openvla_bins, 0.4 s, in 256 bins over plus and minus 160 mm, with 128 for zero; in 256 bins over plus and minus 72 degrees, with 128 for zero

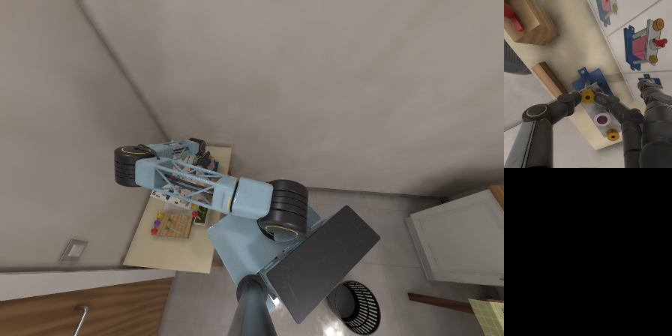R -330 8 1240, 0 51 86, -80 -52 31, 20, tips 0 -23 175, 30 95 176, 0 20 178, -30 94 176. Base. Camera 1185, 0 -50 -86

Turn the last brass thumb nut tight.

128 128 128 128 137 143 9 128 128 128 128 128 128 128 128 128 128 128 128 128 128 128
